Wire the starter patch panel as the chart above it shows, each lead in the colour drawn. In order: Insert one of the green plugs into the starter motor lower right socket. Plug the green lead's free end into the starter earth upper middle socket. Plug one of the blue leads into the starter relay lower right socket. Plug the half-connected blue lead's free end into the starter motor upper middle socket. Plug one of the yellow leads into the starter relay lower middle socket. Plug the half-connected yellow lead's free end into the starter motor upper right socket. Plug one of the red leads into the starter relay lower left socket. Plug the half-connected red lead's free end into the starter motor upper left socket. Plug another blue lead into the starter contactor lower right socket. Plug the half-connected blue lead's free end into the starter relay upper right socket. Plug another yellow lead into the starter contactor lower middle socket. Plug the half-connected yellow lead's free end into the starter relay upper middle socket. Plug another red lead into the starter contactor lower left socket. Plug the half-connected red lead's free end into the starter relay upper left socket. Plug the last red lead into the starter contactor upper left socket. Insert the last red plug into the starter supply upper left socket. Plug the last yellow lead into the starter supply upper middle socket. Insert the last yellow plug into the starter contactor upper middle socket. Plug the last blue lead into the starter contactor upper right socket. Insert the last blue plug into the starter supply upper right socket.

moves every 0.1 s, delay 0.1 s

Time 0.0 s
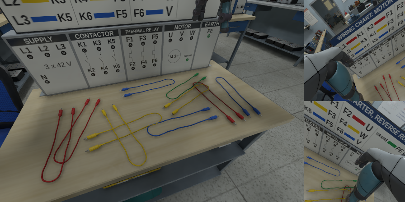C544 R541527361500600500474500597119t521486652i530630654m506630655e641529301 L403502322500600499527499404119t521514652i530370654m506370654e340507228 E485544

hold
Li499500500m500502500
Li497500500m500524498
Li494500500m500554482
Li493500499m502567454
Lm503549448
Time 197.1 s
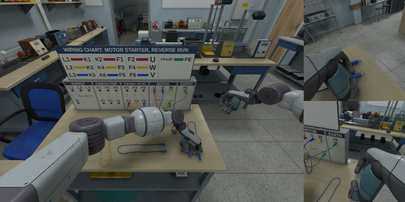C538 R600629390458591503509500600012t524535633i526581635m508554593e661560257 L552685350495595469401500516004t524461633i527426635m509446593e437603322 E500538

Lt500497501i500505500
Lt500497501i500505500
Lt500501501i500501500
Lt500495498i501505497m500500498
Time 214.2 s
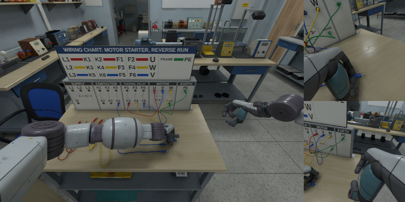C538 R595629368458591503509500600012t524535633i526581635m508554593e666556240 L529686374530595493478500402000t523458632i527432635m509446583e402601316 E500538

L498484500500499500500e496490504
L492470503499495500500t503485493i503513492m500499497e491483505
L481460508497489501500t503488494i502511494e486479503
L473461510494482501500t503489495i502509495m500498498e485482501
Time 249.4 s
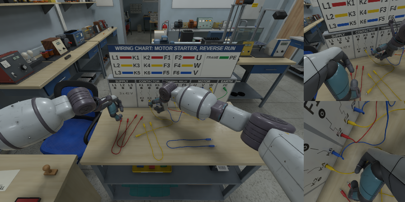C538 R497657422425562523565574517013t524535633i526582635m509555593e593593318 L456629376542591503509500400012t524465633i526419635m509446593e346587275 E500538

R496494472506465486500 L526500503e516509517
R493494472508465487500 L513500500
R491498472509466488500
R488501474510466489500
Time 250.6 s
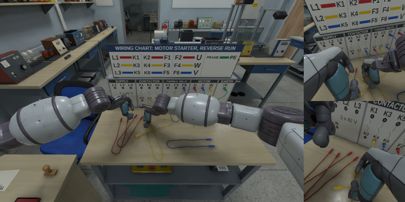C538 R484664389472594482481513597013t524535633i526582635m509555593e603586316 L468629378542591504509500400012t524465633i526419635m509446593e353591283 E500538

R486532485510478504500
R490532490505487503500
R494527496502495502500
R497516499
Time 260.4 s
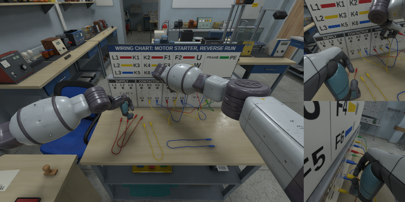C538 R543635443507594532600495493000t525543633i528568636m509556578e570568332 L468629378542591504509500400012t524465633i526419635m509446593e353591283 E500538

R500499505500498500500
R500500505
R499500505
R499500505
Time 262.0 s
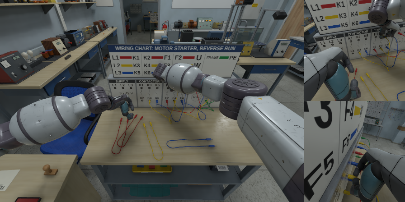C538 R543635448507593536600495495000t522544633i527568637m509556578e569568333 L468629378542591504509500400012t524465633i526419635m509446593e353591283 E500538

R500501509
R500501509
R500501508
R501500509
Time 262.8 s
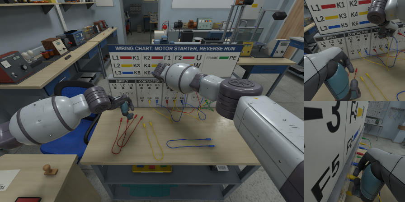C538 R543635450507592538600495494000t520544633i527568637m509556578e567568333 L468629378542591504509500400012t524465633i526419635m509446593e353591284 E500538

hold
hold
hold
R500502502
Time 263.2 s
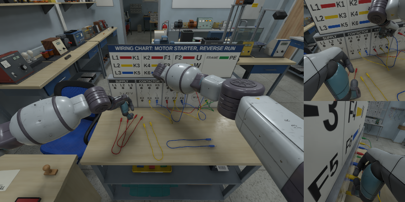C538 R543635450507592538600495495000t520544633i527568637m509556578e567568333 L468629378542591504509500400012t524465633i526419635m509446593e353591283 E500538

R500502501
R500502500
hold
R500502500
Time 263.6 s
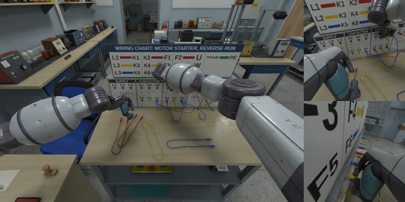C538 R543635449507592538600495495000t521544633i528568637m509556578e568568333 L468629378542591504509500400012t524465633i526419635m509446593e353591283 E500538

hold
hold
Rt503512495i502487493 L499508509500499500500
R500502501t499500500i500499500 L497517519500496500500
R500501500t500499500i500501500 L496526528500488501500
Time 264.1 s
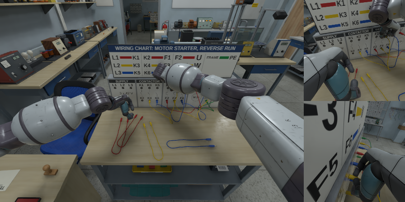C538 R543635449507592538600495495000t520544633i527568637m509556578e568568333 L468632381542591504510500400012t524465633i526419635m509446593e354592284 E500538

R500500498 L495529533500480502500
R501495489t501499500i500501500 L496531533499473503500e531525519
R503489478t500499500 L496530532499469503500e537524522
R512489463500497500500t500495499i500505499m500500501 L497527529500469503500e540524523
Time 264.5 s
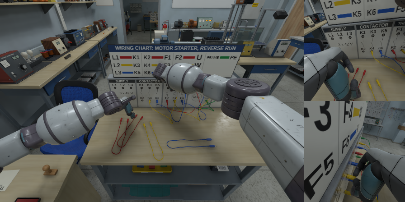C538 R544633444507592538600495495000t521542633i527570637m509556578e574567331 L465645395536592516544498410012t524465633i526419635m509446593e367602291 E500538

R523495453500494501500t502492500i499510498m500499506 L498527527500470504500e543523523
R532506451500486501500t503490501i499511498m500500507e578488473 L498529528499469504500e548521524
R534512455500477501500t503495501i499507499m500500507e581482465 L498529530498468503500e554518525
R535516457499472502500m500500507 L498532530498467503500e558516525
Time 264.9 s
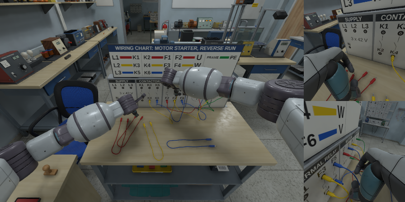C538 R554634426499592540599495514015t523533633i526581635m509556585e605562321 L463657408523594527578499438012t524465633i526419635m509446593e386611301 E500538

R533519458498469502500t501502500m500499506 L498536527498468503500e561515524
R532516460499468502500m500499506 L499537524498472503500e557513519
R532514461500467503500 L500538520499478502500e550510514
R532515460500467503500 L500536512499487502500
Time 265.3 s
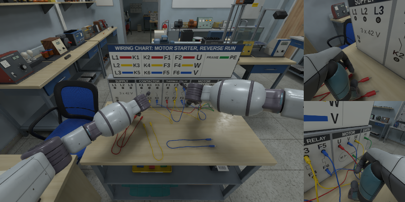C538 R566641409481592534583497556013t524535633i526581635m509554592e634560299 L462673418509595530596499472012t524465633i526419635m509446593e408616308 E500538

R531515460500467503500 L500528506500494501500
R530514460500467503500 L499516503
R530515461499467503500
R529515463499469502500
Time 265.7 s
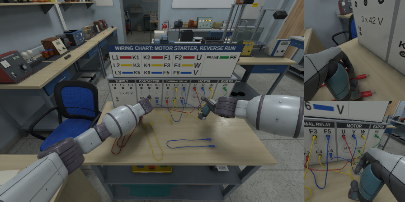C538 R578647392465592520548499587013t524535633i526581635m509554593e653559275 L462680420507595530597500477012t524465633i526419635m509446593e414618309 E500538

R528514466499472502500 L500500500
R528514466500475503500
R530514464500480503500
R529514465500487502500
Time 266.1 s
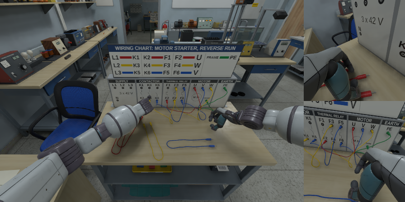C538 R589654377459591506515500599013t524535633i526581635m509554593e661555259 L462680420507595530597500477012t524465633i526419635m509446593e414618308 E500538

R523511471500493501500
R515508480
hold
hold
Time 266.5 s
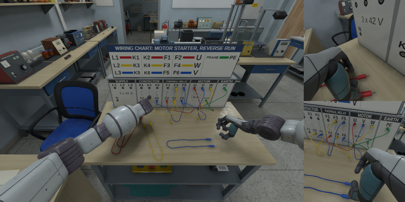C538 R596657368458590504509500600013t524535633i526581635m509554593e663554251 L462680420507595530597500477012t524465633i526419635m509446593e414618309 E500538

hold
R500500500
hold
hold
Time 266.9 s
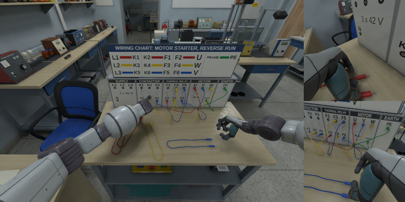C538 R596657368458590503509500600013t524535633i526581635m509554593e663554251 L462680420507595530597500477012t524465633i526419635m509446593e414618309 E500538

R501499499 L501500499
R502500499
R501500499
hold
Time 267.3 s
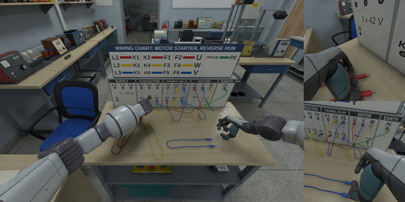C538 R597657368458590503509500600013t524535633i526581635m509554593e664554250 L462680420507595530597500477012t524465633i526419635m509446593e414618309 E500538

hold
L502500506
L503501511
L504501515
L505502516500499501500
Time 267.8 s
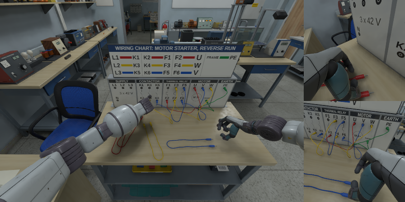C538 R596657368458590504509500600013t524535633i526581635m509554593e664554250 L463681423507595530597500477012t524465633i526419635m509446593e418617311 E500538

L506501517
L505501517500499500500
L504502516e517491509
L504505514501499500500e517492508
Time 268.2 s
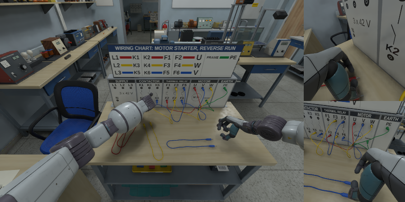C538 R596657368458591503509500600013t524535633i526581635m509554593e663554250 L465681430506595530598500479012t524465633i526419635m509446593e426614314 E500538

L502509507
L499511499500499500500
L496509490500499500500
L494503486
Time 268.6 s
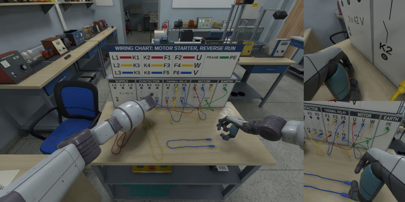C538 R596657368458590503509500600013t524535633i526581635m509554593e663554250 L466685432506595530598500480012t524465633i526419635m509446593e428615314 E500538

L493502483
L493502484
L495502488
L497502492t499499501
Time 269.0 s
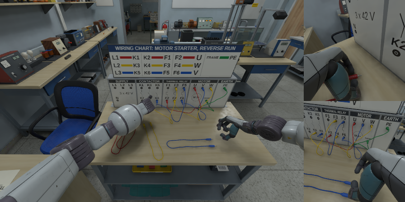C538 R596657368458590503509500600013t524535633i526581635m509554593e664554251 L463685426506595530598500480012t525465633i526419635m509446593e421618311 E500538

L499502495
hold
Lt498499500
hold
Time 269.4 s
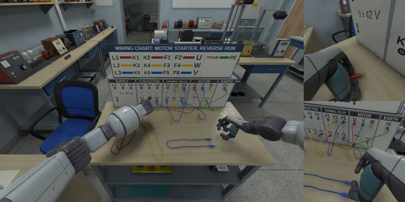C538 R596657368458590503509500600013t524535633i526581635m509554593e663554251 L463686424506595530598500481012t525465634i526419635m509446593e420619310 E500538

Lt498498500i500502500
Lt499495499i501505500
hold
Li501505500
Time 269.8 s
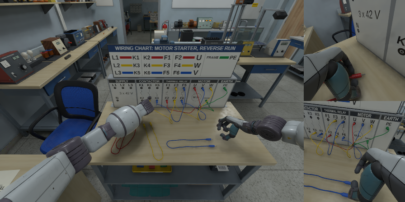C538 R596657368458590503509500600013t524535633i526581635m509554593e663554251 L463686424506595530598500481007t526462633i527423635m509446593e420619310 E500538

Li500505500
Lt499499500i500505500
Lt499498500i500505500
Lt500497500i501505500
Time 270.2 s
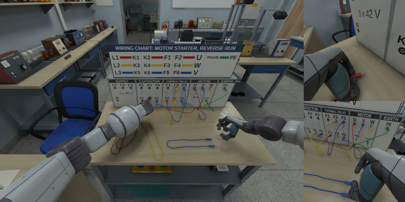C538 R596657368458590503509500600013t524535633i526581635m509554593e663554250 L463686424506595530598500480002t525459633i527428636m509446593e420619310 E500538

Lt499500501i500501500
Lt500495498i501505497m500500499
Lt501489494i502511493m500500496
Lt502484492i503515491
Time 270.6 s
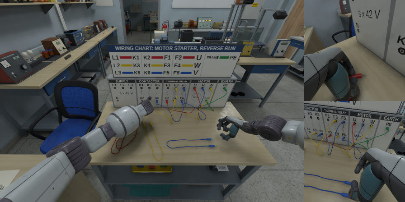C538 R596657368458590503509500600013t524535633i526581635m509554593e663554250 L463686424506595530598500480000t524458633i527431635m509446591e420619310 E500538

Lm500500496
Lt501487494i502512494m500500496
Lt501492497i501508497m500500496
Lt501493497i501506497m500500496
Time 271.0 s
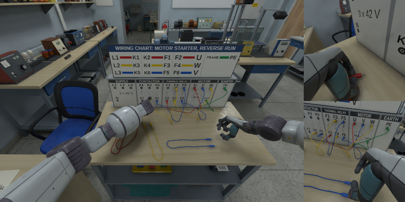C538 R596657368458590503509500600013t524535633i526581635m509554593e663554250 L463686424506595530598500480000t524457633i527431635m509446586e420619310 E500538

L500500500m500500496
Lm500500496
hold
L500501501m500499497
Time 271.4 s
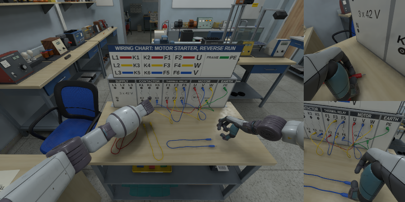C538 R596657368458590503509500600013t524535633i526581635m509554593e663554250 L463686424506595530598500480000t524457633i527431635m509446581e420619310 E500538

L499501501
hold
hold
L500501500
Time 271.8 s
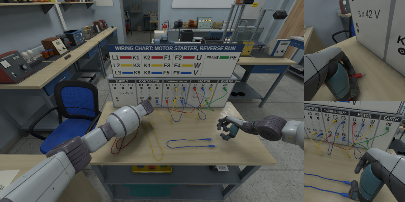C538 R596657368458590503509500600013t524535633i526581635m509554593e663554250 L462686424506595530598500480000t524457633i527431635m509445579e420619310 E500538

hold
hold
hold
Lt501491496i501508497m500499499
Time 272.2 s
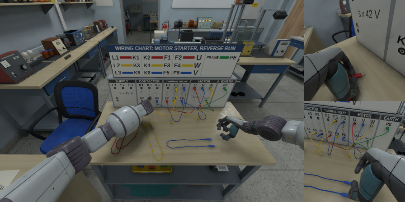C538 R596657368458590503509500600013t524535633i526581635m509554593e663554251 L462686424506595530598500480000t524457633i527431635m509445579e420619310 E500538

L501495500500499499500t502488494i502510495
L502484500500499498500t502487493i502512494e494494503
L507473499499496492500t502488494i502511494e493492504
L515468497498491482500t502491496i502509496e496496502
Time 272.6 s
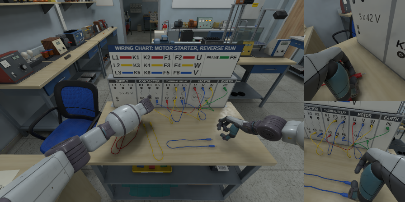C538 R596657368458590503509500600013t524535633i526581635m509554593e663554250 L464680424510595530598496483000t525457632i527431635m509444578e418617311 E500538

L522471499498487475500t501489495i502511495e503501500
L525475507498485472500t502487494i503512493e510502501
L521481518499486474500t501488494i502511493e515499505
L514490530501489478500t501491496i501509495e519494509
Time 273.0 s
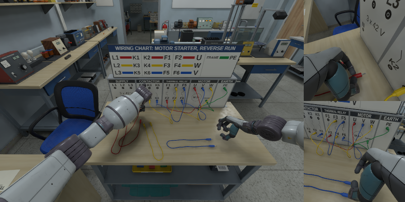C538 R596657368458590503509500600013t524535633i526581635m509554593e664554251 L473669426535588532593463501000t525457633i529431635m509444578e420617311 E500538

L507498534501492485500t501489494i500510494e520489511
L503500530501496493500t501487494i502512494e519485513
L500501519t502486493i503513492
L500500509t502484492i503515491
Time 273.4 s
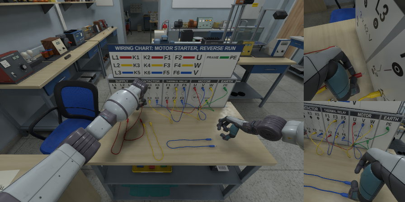C538 R596657367458591503509500600013t524535633i526581635m509554593e664554250 L477668438547580537584447509000t525457633i527431636m509444578e428613315 E500538

L499500502t501486493i502514492
Lt501490495i500510495m500500499
Lt501494497i500506497
hold
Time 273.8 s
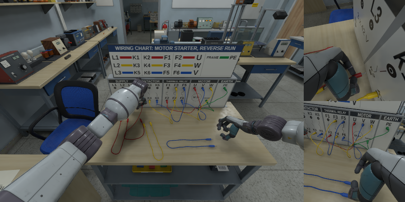C538 R596657368458590503509500600013t524535633i526581635m509554593e664554250 L477668440546580537585447509000t525456633i528431636m509444578e429612317 E500538

hold
Lm500500501
L500500501t501492496i501508496
L500500503
L501501505500501500500t501490496i501510496
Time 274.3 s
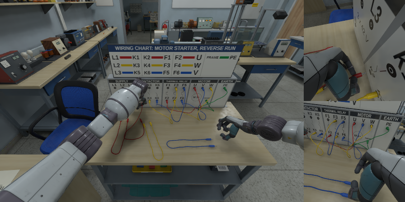C538 R596657368458590503509500600013t524535633i526581635m509554593e664554250 L477668440546580537585447509000t525457633i528431636m509444578e430611317 E500538

L501501506
L500501505
L500500505500501500500
L500500505
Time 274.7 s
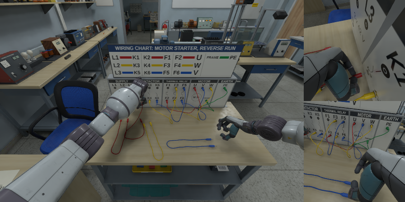C538 R596657368458590503509500600013t524535633i526581635m509554593e663554250 L477668442547580537585447508000t525457633i527432636m509444578e431610318 E500538

L500500506
L500500506
L500500505
L501500504t502489495i502510494
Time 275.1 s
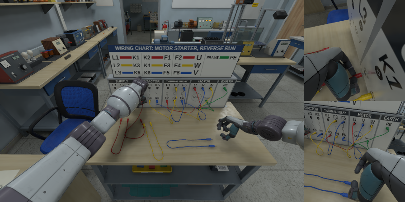C538 R596657368458590503509500600013t524535633i526581635m509554593e664554250 L477668444547580536585447507000t525457633i527431636m509444578e434608320 E500538

Lt502487493i502512492
Lt503485492i503514491
Lt503483491i504516490
Lt503481490i504518489
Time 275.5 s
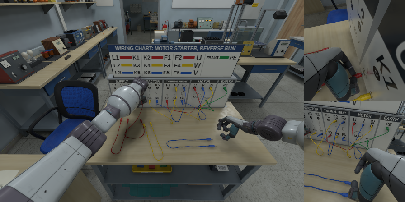C538 R596657368458590504509500600013t524535633i526581635m509554593e664554251 L477668445547580537585447507000t524457633i527431636m509444578e434607320 E500538

L500500502501500500500t504478488i505521486
L499498503
L497497504502499500500
L497496504
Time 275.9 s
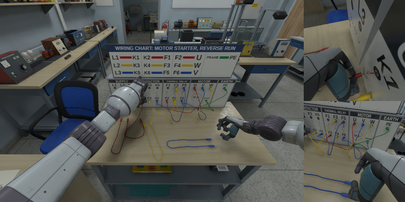C538 R596657368458590504509500600013t524535633i526581635m509554593e664554250 L477668445547580538585447507000t525456633i527431636m509444578e433608320 E500538

L497499503502498500500
L498499504502498500500
L498499506502498500500
L498499507502499500500
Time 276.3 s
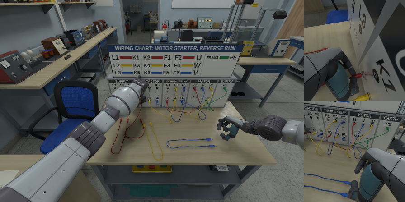C538 R596657368458590504509500600013t524535633i526581635m509554593e663554251 L476667446546579541585447507000t524456633i527431636m509444578e433608319 E500538

L498499508503499500500
L498499508503498501500
L498499507
L498498509501499500500
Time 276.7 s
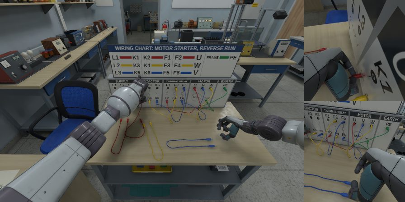C538 R596657368458590504509500600013t524535633i526581635m509554593e663554251 L476667448545578544585448507000t523456633i527431637m509444578e434608320 E500538

L498498511t505478488i505522485
L498498512
L498498512
R500501502 L500502501500500500500
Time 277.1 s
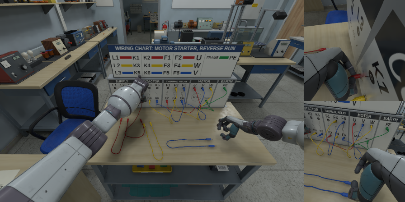C538 R596656368458590504509500600013t524535633i526581635m509554593e663554251 L476667449545578544585447507000t519455633i527431637m509444578e435607321 E500538

L499501500
hold
hold
hold
